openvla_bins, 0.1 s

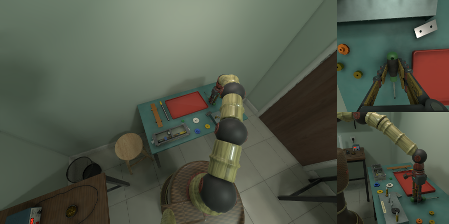R 429 -106 1225, 0 53 85, -94 29 -18, 31. Base. Camera 1746, 0 -55 -83

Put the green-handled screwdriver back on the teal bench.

128 128 128 128 128 128 0 128 128 128
